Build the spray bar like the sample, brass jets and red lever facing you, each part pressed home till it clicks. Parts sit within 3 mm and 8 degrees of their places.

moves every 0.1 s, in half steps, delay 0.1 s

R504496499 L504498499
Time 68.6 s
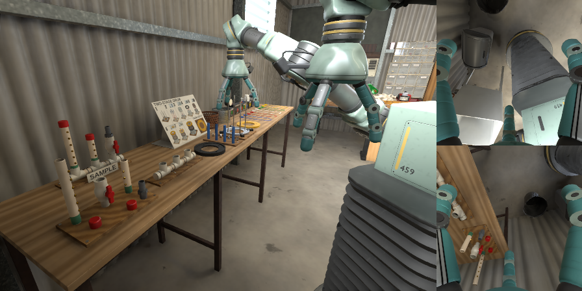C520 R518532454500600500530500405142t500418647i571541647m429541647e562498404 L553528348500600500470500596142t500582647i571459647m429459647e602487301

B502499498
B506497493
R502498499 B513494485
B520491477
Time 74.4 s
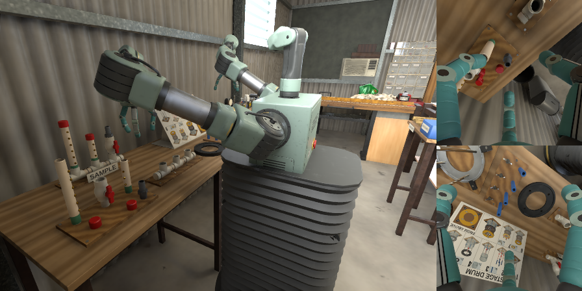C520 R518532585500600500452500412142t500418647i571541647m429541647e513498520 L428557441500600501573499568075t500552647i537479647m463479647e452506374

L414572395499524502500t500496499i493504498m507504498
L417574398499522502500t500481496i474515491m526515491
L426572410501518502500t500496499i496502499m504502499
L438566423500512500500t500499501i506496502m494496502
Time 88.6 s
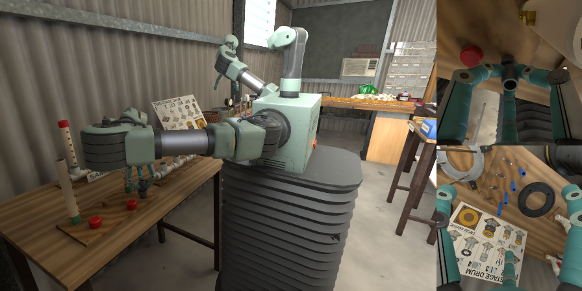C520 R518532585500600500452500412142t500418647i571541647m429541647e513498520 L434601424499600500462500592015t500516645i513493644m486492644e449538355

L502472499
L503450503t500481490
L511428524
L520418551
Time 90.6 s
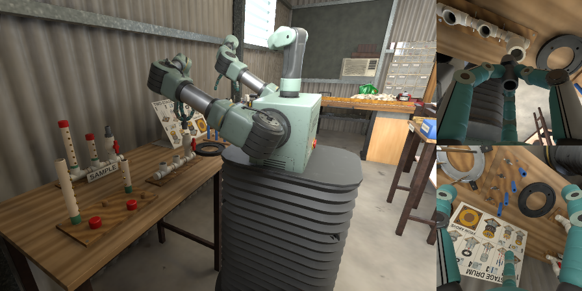C520 R518532586500600500452500412142t500418647i571541647m429541647e513498520 L464559507500600499462500593015t500516645i513493644m486492645e462509437

L504522507
hold
L501502496
hold
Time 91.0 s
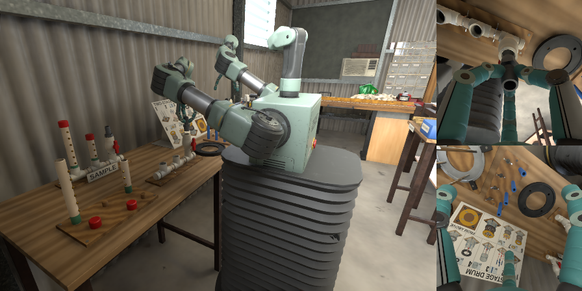C520 R518532585500600500452500412142t500418647i571541647m429541647e513498520 L464562508499600500462500592015t500516645i513493644m486492645e462511438

L501498498
hold
hold
L500498494
hold
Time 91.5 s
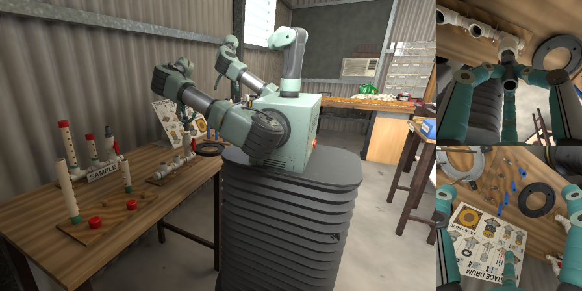C520 R518532585500600500452500412142t500418647i571541647m429541647e513498520 L464562508499600500462500593015t500516645i513493644m486492645e462511438

L500498494m527514482
hold
hold
L500508494504500499500
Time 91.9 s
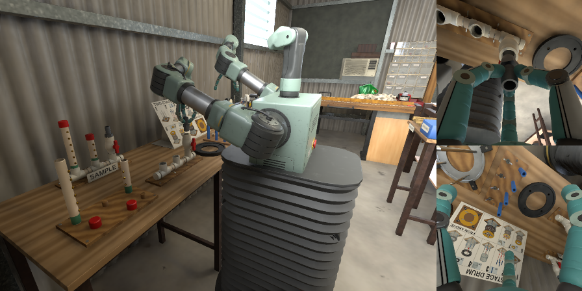C520 R518532585500600500452500412142t500418647i571541647m429541647e513498520 L464562508499600500462500593015t500515644i513493644m486492645e461511438

L500516492506500498500
L500524492508500498500
L500526494
L501528498
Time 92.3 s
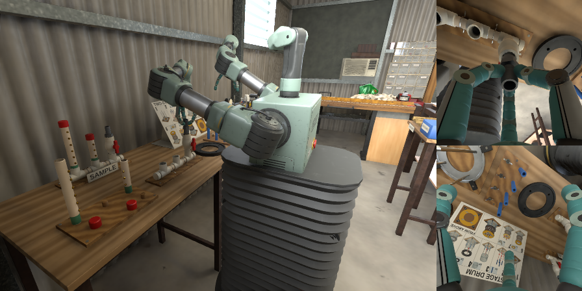C520 R518532585500600500452500412142t500418647i571541647m429541647e513498520 L463566507500600503462497592015t500515644i513493644m486492645e458515435

L501530498
L501522498i475511484
hold
hold
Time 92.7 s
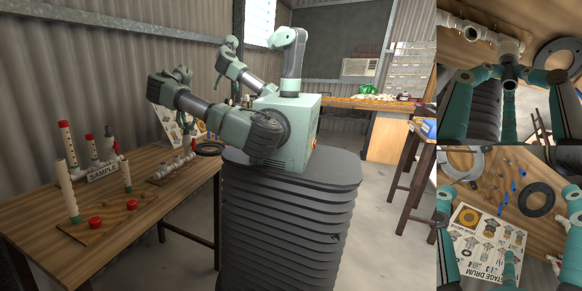C520 R518532585500600500452500412142t500418647i571541647m429541647e513498520 L463570508500600504462497592015t500515644i513492644m486492645e457518435

hold
L501502498t499477487i470514479m531518476
L501506498t499467475i460521460m541524457
L501514498t499466473i459521457m543524454
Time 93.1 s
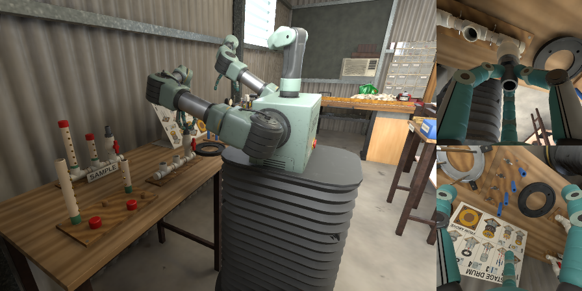C520 R518532585500600500452500412142t500418647i571541647m429541647e513498520 L463571508500600504462497592015t500515644i512492644m486492645e457518435

L501520496t499466473i459521457m543524453
L503528495t499467474i459521458
L503534495498500501500t499467475
L503538495t500467474i460523458m542525456
